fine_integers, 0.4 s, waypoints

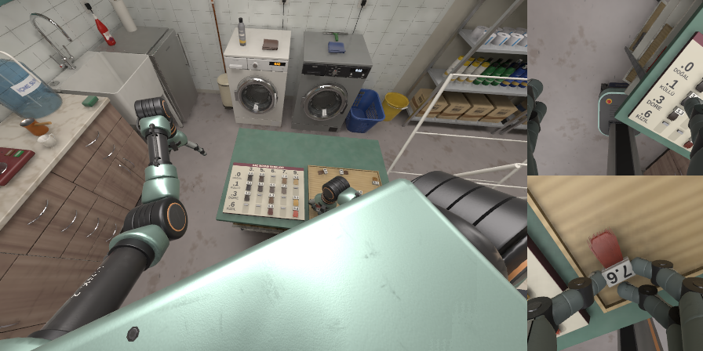R 255 -373 35, 0 -1 -100, -81 -59 1, 15, tips 0 -16 144, 12 22 147, -12 9 143. L 615 91 251, 0 0 -100, 0 -100 0, 126, tips 0 75 145, 12 -74 147, -12 -74 147. Base. Head -24 60. Camera 114 -29 830, 45 -20 -87, -41 -91 0
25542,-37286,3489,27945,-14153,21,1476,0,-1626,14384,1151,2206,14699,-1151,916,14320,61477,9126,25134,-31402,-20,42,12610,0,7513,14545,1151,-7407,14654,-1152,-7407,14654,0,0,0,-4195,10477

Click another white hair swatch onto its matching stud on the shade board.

26034,-36503,6395,29206,-11337,19,140,0,-1371,14398,1152,1239,14478,-1151,1179,14515,61439,9124,25159,-31412,-18,17,12610,0,7516,14543,1151,-7410,14652,-1151,-7410,14652,-18,-61,-1,-4186,10479
